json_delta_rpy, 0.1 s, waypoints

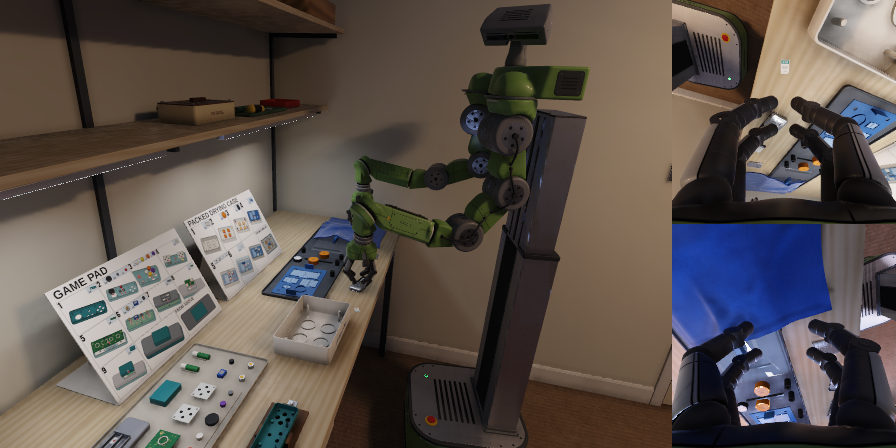R 491 -293 111, -1 1 -100, -93 37 1, 60, tips 18 -41 146, 18 35 146, -18 36 146, -18 -36 146. L 461 225 115, 6 -23 -97, 98 21 0, 13, tips 18 15 146, 18 -15 147, -18 -15 146, -18 15 146. Base. Camera 399 1378 730, 11 -93 -35, -99 -13 3

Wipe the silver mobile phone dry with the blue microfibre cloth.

{"right": {"position": {"x": 33.1, "y": -105.4, "z": 0.7}, "rotation": {"roll": -0.5, "pitch": 0.1, "yaw": -0.5}, "grip": 0.47, "thumb": {"thumb_x": 0.0, "thumb_y": 3.4, "thumb_z": 0.3}, "index": {"index_x": 0.0, "index_y": 2.9, "index_z": 0.5}, "middle": {"middle_x": 0.0, "middle_y": 2.6, "middle_z": 0.5}, "ring": {"ring_x": 0.0, "ring_y": -2.1, "ring_z": 0.5}}, "left": {"position": {"x": 0.1, "y": 0.4, "z": 0.5}, "rotation": {"roll": 0.1, "pitch": 0.1, "yaw": -0.5}, "thumb": {"thumb_x": 0.0, "thumb_y": -0.3, "thumb_z": 0.1}, "index": {"index_x": 0.0, "index_y": -0.3, "index_z": 0.0}, "middle": {"middle_x": 0.0, "middle_y": -0.8, "middle_z": 0.0}, "ring": {"ring_x": 0.0, "ring_y": 0.5, "ring_z": 0.1}}, "base": {"forward": 0.4, "left": 0.1, "turn_left": 0.0}}
